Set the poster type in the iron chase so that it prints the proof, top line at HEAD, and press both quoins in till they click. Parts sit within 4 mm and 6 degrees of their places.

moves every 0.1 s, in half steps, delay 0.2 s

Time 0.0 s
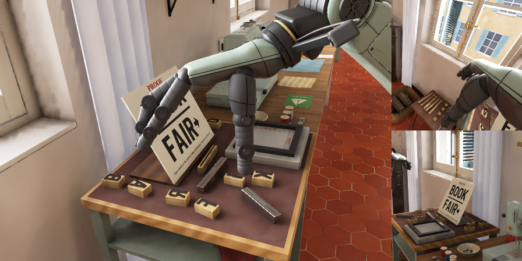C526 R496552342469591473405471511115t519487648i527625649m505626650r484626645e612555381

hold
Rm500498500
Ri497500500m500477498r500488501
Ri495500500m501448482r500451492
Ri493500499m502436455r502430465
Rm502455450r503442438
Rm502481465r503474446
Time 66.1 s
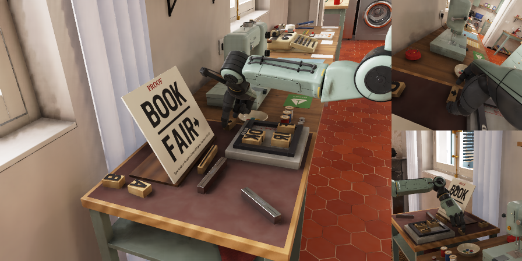C526 R520610497476596516553499585037t519518648i519594650m508552586r487549576e593552412

R502490499517436490500
R500490500517436490500
R500490500516440491500
R500492500516444491500
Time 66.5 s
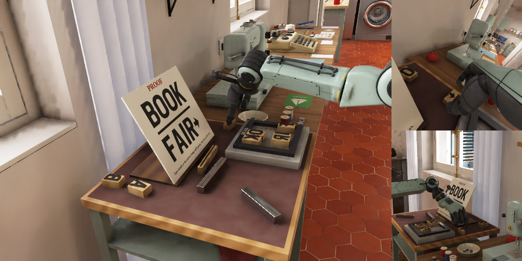C526 R520607497476596516513487598037t519517648i519594650m508553589r487549579e602556407

R500494500515450493500
R500496500513454494500
R500496500510456493500
R500496500510460493500
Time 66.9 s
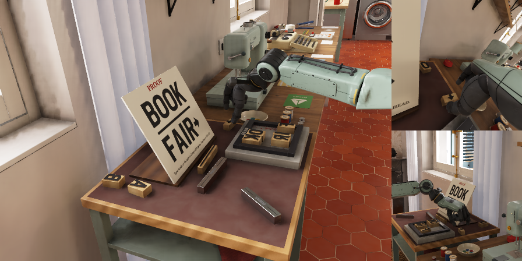C526 R520605497476596516472477593037t519517648i519594650m508553589r487549579e610557403

R500496500511462495500
R500496500509460496500
R500496500508460494500
R501496502510460493500
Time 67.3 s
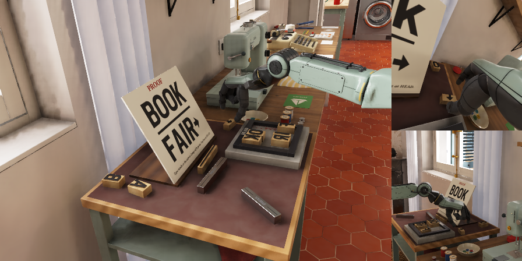C526 R520605497476596517443472578037t519517648i519594650m508553589r487549579e612558403

R501496502510460493500
R500496500510460493500
R500498500510456493500
R500498500512454492500
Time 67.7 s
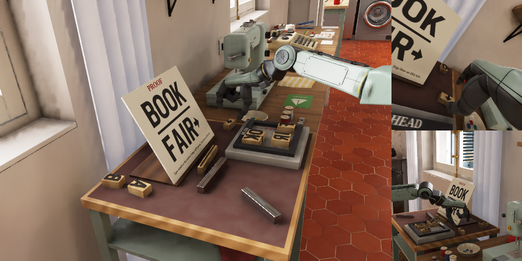C526 R520604497476596517421471554037t519517648i519594650m508553589r487549579e612557406

R500496500511450491500
R500500500513444490500
R501500502515440489500
R501502502514436487500
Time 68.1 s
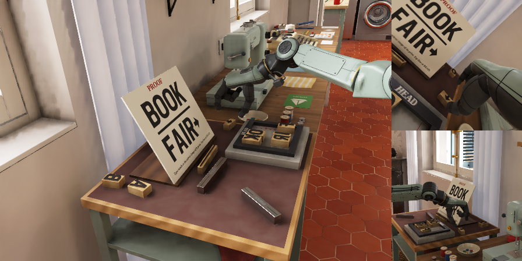C526 R520603497476595517406472519037t519517648i519595650m508553589r487549579e610556412

R500502500514434487500
R501504502516432486500
R500506500516432486500
R500506500516432486500
